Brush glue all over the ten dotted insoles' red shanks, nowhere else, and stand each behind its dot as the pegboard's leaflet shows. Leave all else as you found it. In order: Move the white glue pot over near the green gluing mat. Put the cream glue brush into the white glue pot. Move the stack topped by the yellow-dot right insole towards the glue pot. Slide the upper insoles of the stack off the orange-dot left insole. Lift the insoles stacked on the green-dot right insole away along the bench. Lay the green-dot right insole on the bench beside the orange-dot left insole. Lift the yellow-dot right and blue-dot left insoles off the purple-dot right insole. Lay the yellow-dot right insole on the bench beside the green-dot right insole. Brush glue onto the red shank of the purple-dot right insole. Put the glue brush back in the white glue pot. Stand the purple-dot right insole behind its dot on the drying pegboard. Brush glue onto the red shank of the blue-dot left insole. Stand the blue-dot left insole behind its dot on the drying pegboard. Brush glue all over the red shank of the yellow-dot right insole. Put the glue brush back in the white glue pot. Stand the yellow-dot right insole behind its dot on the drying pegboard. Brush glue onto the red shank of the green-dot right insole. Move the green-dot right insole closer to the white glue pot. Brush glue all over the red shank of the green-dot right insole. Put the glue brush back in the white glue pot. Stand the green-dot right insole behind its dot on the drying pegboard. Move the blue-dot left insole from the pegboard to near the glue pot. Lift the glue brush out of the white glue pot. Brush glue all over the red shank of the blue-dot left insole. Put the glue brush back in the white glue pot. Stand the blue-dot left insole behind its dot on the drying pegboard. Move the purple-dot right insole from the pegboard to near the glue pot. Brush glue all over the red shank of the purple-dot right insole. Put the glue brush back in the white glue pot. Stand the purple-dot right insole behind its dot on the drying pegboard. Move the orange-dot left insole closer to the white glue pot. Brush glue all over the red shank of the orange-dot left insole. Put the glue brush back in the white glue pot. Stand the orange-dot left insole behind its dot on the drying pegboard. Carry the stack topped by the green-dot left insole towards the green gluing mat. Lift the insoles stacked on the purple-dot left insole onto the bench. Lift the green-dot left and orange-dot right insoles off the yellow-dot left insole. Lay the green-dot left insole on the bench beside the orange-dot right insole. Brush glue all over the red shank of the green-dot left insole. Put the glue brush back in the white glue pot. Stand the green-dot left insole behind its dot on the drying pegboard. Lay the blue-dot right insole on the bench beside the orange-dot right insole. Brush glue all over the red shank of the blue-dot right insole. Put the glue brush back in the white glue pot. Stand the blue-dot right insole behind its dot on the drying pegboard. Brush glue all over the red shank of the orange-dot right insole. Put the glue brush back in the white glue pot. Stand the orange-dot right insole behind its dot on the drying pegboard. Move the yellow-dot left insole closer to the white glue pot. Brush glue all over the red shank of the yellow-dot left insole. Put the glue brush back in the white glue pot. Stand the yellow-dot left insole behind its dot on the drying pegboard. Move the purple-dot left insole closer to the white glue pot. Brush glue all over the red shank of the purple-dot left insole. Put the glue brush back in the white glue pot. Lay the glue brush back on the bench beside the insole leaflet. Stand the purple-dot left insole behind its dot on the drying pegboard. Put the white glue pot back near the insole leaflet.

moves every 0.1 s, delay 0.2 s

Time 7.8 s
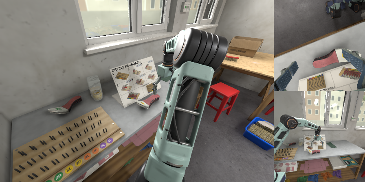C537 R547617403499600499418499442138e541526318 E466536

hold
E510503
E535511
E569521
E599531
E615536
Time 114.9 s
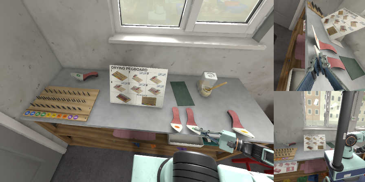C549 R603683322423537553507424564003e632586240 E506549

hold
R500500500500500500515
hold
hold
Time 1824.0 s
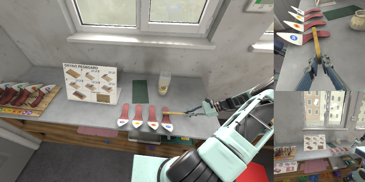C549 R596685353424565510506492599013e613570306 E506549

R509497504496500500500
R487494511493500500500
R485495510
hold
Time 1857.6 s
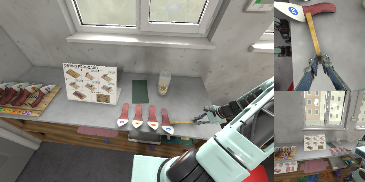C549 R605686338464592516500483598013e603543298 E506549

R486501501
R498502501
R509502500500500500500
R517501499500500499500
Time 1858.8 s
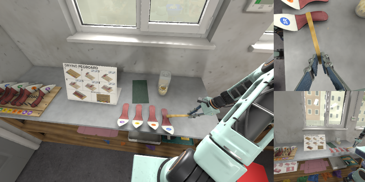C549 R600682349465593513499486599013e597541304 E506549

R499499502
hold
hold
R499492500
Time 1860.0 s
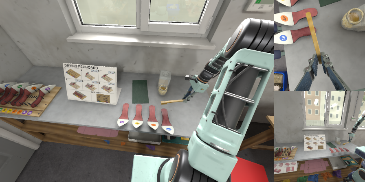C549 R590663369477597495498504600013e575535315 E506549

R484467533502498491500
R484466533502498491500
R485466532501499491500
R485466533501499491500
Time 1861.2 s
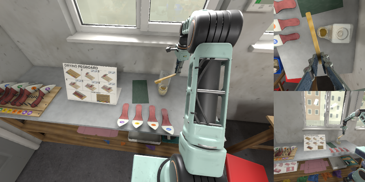C549 R574629401508600500493501600013e549532320 E506549

R498500505501500490500
R496500507501500485500
R496500508501500482500
R496500508501500481500
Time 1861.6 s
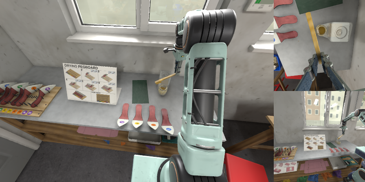C549 R573629403518598501493500600013e546532320 E506549

R495500508501500481500
R496500508501500481500
R496499508501500481500
R495499508501500481500
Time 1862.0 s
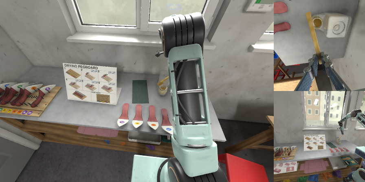C549 R571629406545589503493500600013e533535322 E506549

R495500508501500481500
R495501508501500482500
R495504506501500483500
R495513504501499489500
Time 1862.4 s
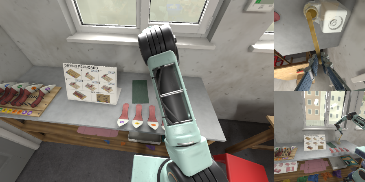C549 R569629410568573504493500600013e519543325 E506549

R496522502
R499525500500500501500
R500525500500500504500
R501524500500500506500
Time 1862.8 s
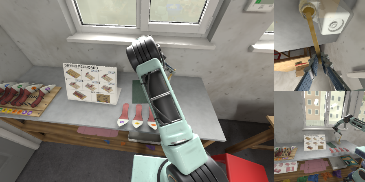C549 R568636411577564506493500600013e511553327 E506549

R502522500500500507500
R504519500499500508500
R506517500499500508500
R507514500500499508500
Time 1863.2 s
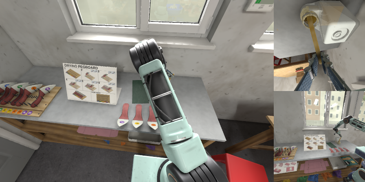C549 R568645411572569505493500600013e513555330 E506549

R508511500500499509500
R509509501500500509500
R509509501500500509500
R508508501499500508500
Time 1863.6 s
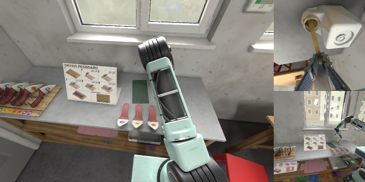C549 R572652411562578505493500600013e520554331 E506549

R507506500499500506500
R504504500500500504500
R501501500501500501511
hold
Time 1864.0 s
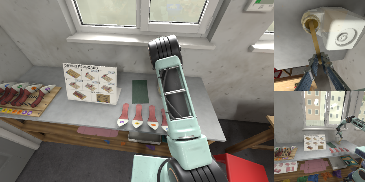C549 R575655411554584503493500600013e527553333 E506549

hold
hold
hold
hold
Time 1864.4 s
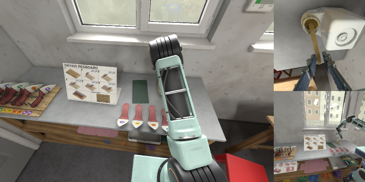C549 R575655411553585504493500600024e527552332 E506549

hold
hold
R499499500e504499500
R496493499
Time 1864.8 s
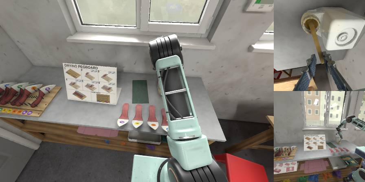C549 R575655411553584504493500600024e527552332 E506549

R493485499500500502522
R494478499499500509500
R501475500498500517500
R511482501498500525500
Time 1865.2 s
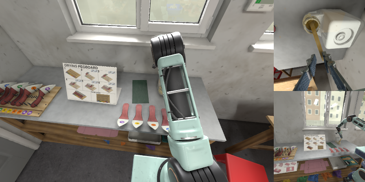C549 R573651411551586504493500600026e529550331 E506549

R517490501498500530500
R519499501498500532500
R518504502498500531500
R514506502499500523500
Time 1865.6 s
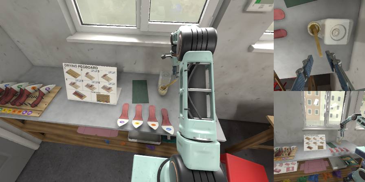C549 R577644412516599501493501600046e548545329 E506549

R509506501500500515500
R503503500500500508500
hold
R500501500
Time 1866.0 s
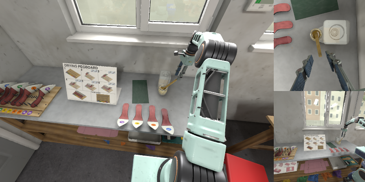C549 R582646412487599498493501600046e567554331 E506549

hold
hold
hold
hold
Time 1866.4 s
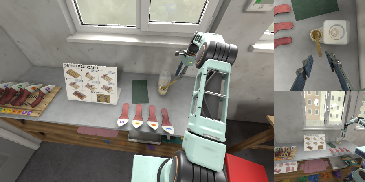C549 R582646412485599498493500600046e569555331 E506549

hold
hold
hold
hold
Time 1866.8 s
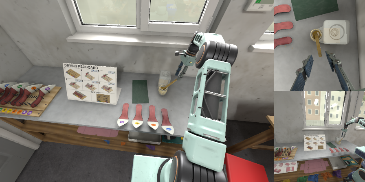C549 R582646412485599498493500600046e569555331 E506549

hold
hold
hold
hold
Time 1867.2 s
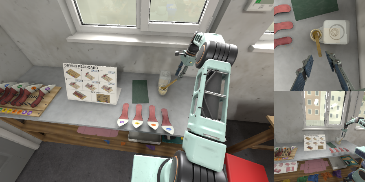C549 R582646412485599498493500600046e569555331 E506549

hold
hold
R499506501499499500490
R497513503498498500500
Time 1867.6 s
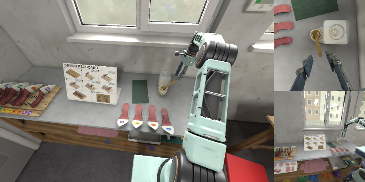C549 R582646412485599498493500600046e569555331 E506549

R496519503
R496521500
R497519499
R498516500
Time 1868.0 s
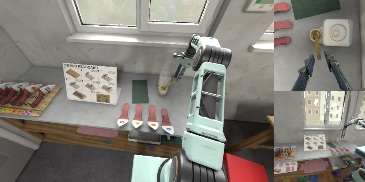C549 R581652413485599496491502600036e568560333 E506549

R498510500
hold
hold
hold
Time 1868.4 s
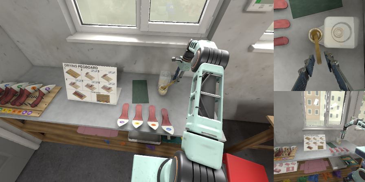C549 R580658413485599496491502600036e568562334 E506549

R500500500500500500474
hold
hold
hold
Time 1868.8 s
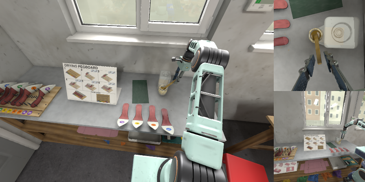C549 R580658413485599496491502600034e568562334 E506549

hold
hold
R500500500500500500496
hold
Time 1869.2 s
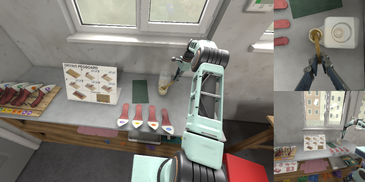C549 R580658413485599496491502600013e568562334 E506549

hold
hold
hold
R497495500500499496500
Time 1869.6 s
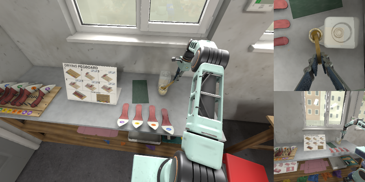C549 R580658413485599496491502600013e568562334 E506549

R493491500501499492500
R490487499502499490500
R489486499502499489500
R489486499502499489500
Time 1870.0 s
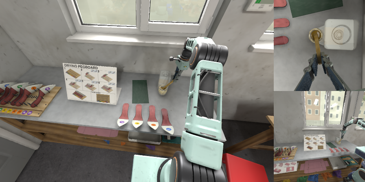C549 R578655413492600498490502600013e565558334 E506549

R489485499501499489500
R490483499501499490500
R492480500501499490500
R494477499501500491500
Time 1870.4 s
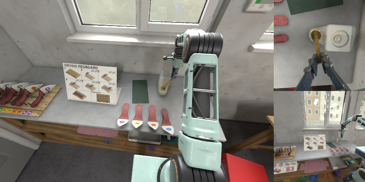C549 R574650412507600500489500599013e554548331 E506549

R495475500501500492500
R497481500500500494500
R498488500500500496500
R499494500500500498500
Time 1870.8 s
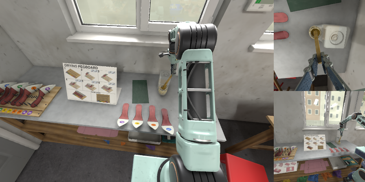C549 R571639412522598503488500599013e545542328 E506549

R499497500
R499498500500500499500
R499498500
R499498500
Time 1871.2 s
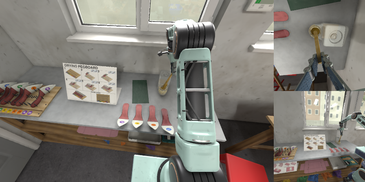C549 R570637412525597503488500599013e543541327 E506549

R499498500
R499498500500500499500
R499498500
R499498500
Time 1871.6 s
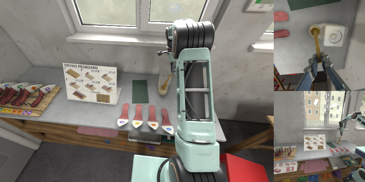C549 R570636412525597503488500599013e542540326 E506549

R499497500
R499497499500500499500
R498498499
R498498500
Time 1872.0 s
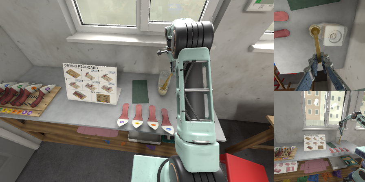C549 R569634412526596503488500599013e542540326 E506549

hold
R500498500500500499500
R499498500
R499498500
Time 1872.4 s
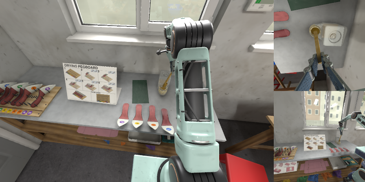C549 R569634412527596503488500599013e541540326 E506549

R499498500
R499497500500500499500
R499497500
R499498500
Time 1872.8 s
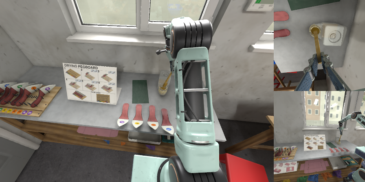C549 R568633412528596503488500599013e540539326 E506549

R499498500
R498498500500500499500
R498498500
R499498500
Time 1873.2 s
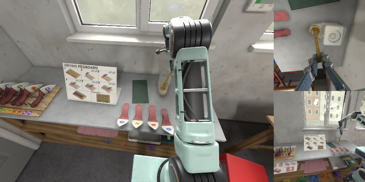C549 R568632411529596503488500599013e540539325 E506549

R500497500
R499497499500500499500
R499498499
R499498500
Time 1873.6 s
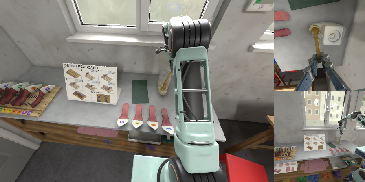C549 R568631412530595503488501599013e539539325 E506549

R500497500
R499496500500500499500
R500495498500500500500
R504496490500501506500
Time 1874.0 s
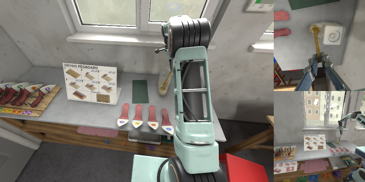C549 R567630411531595503488501599013e538538325 E506549

R509500480500501512500
R512507474500501516500
R513514471500501518500
R513518471500501519500
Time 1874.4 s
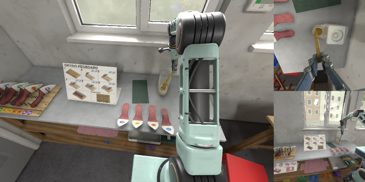C549 R569629407523597503489500599013e543534321 E506549

R513519470500502520500
R513521470499501519500
R513523470499501519500
R513524470499501519500e543508492
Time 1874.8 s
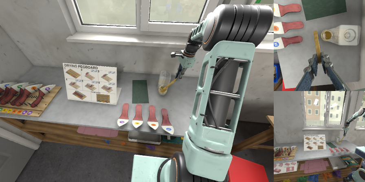C549 R575637393492600503492497600013e557529315 E506549

R514525470499501519500e544513493
R514526470499501519500
R513528470499501519500
R514530470499501519500
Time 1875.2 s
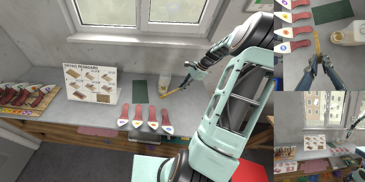C549 R581646381468595502494496600013e575532312 E506549

R514531470498501519500
R513532470498501519500
R513533470499501518500
R514535470499501518500
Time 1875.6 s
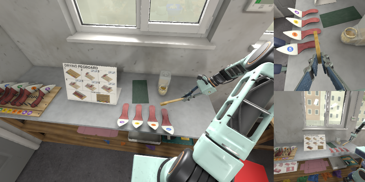C549 R587659368442581500497497600013e593545310 E506549

R513535471498501517500
R510529477498501513500
R506520485499500508500
R503510493500500504500
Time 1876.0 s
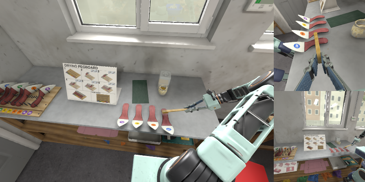C549 R593675354420560499499500600013e610566308 E506549

hold
R500500500
hold
R501500499
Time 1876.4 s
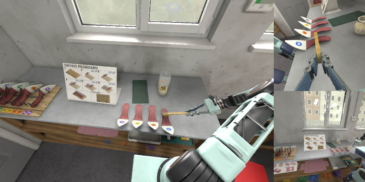C549 R595679351416555500499500600013e614576307 E506549

R504502494502500500500
R508505487505499500500
R513507478509499501500
R515509473510499501500
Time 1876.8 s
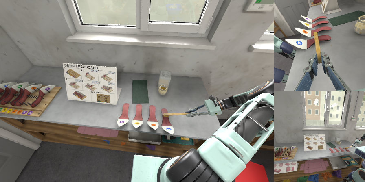C549 R596680349417555501499498600013e615575306 E506549

R513508476509500500500
R510507484506499500500
R505511492503499500500
R500516498
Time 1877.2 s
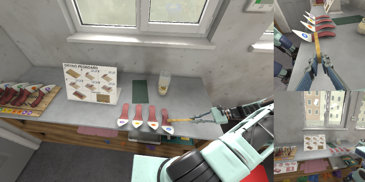C549 R602683340416554508499484599013e620576297 E506549

R490512500
R482505500
R487501500500500498500
R499501500
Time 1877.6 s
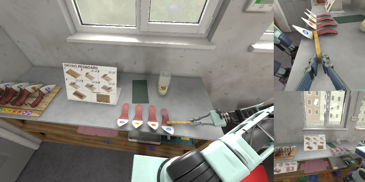C549 R600688338416553508498482598013e622580296 E506549

R511501500500500499500
R518500500
R521499500
R520500500
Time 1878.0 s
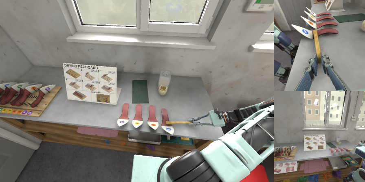C549 R600689338417555508498482598013e621578297 E506549

R504499500
R485498500
R477499501
R478501501
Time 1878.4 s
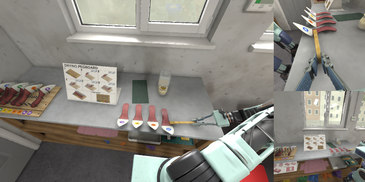C549 R605688338417555508498482598013e622581296 E506549

R488501500
R499501500500501499500
R511500500
R518500500500500499500
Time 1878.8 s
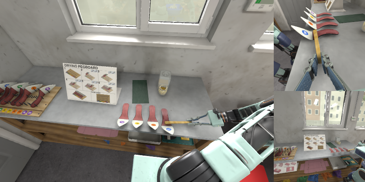C549 R598688338417555508498482598013e621577297 E506549

R521500500
R519500500
R503499499
R486498500
